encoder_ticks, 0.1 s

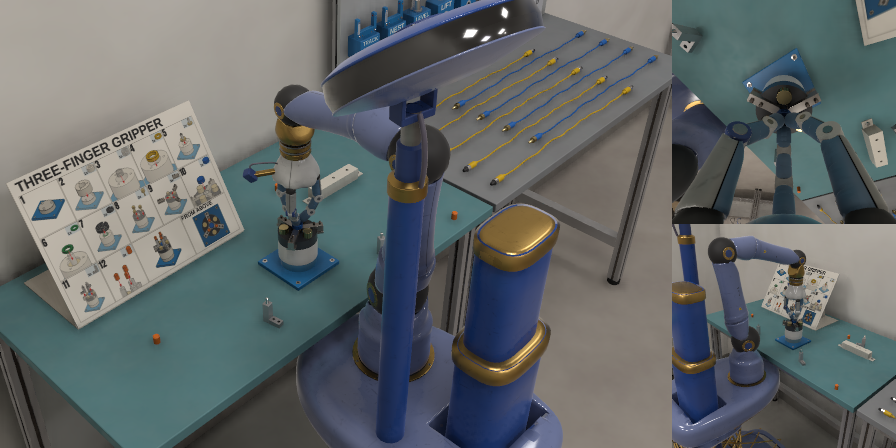R joints 25 -17 19 122 6 74 52, 326 -4 125, 0 0 -100, 50 -86 0, 4, tips 0 -9 147, 9 5 147, -10 6 147. Torso joints 390. Base. Camera -679 967 1170, 54 -58 -61, -73 -68 1
2335,1857,2269,3438,2111,2885,2637,4,0,-9,147,9,5,147,-10,6,147,390,0,0,2048

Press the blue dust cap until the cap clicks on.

2335,1858,2270,3440,2111,2883,2637,0,0,-4,146,4,2,146,-5,2,146,390,0,0,2048
